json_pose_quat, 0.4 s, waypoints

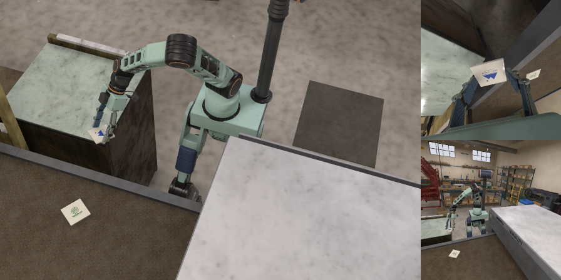R 265 -407 84, 45 -23 -86, 62 78 12, 79. Camera 1256 268 1589, -58 -14 -80, -30 95 5
{"arm": {"position": [0.265, -0.407, 0.084], "rotation": [0.260, 0.333, 0.906, -0.031], "gripper": 0.079}}

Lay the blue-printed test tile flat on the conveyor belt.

{"arm": {"position": [0.366, -0.356, 0.092], "rotation": [0.246, 0.347, 0.904, -0.046], "gripper": 0.069}}
